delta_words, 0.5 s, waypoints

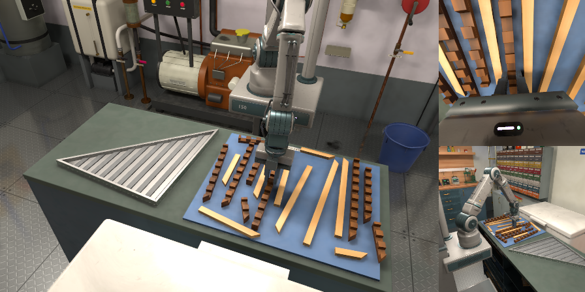R 171 752 753, 0 100 0, 94 0 -35, 18. Base. Camera 791, 0 63 77, 100 0 0

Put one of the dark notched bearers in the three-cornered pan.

R left 13 up 43 away 5 tipaway 0 close 18 B500500500
